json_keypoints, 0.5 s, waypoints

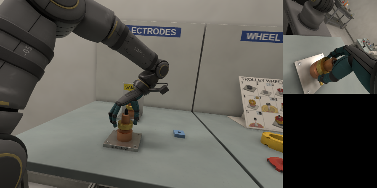R 364 -118 918, 0 -1 -100, -46 89 -1, 55, tips 13 5 105, 20 73 106, 5 73 106. Base. Camera -30 -207 1087, 98 11 -17, 12 -99 9
{"arm": {"points": [363.8, -117.4, 1038.4, 381.6, -151.6, 918.6, 347.2, -84.4, 918.1], "thumb": [12.8, 5.2, 104.6], "index": [19.9, 73.3, 105.6], "middle": [5.4, 73.1, 105.7]}, "base": [0.0, 0.0, 0.000]}

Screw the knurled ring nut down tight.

{"arm": {"points": [363.6, -118.3, 1038.3, 385.2, -140.2, 918.4, 342.5, -96.9, 918.2], "thumb": [12.9, 13.0, 104.6], "index": [19.9, 66.0, 105.6], "middle": [5.3, 65.3, 105.8]}, "base": [0.1, 0.1, 0.001]}
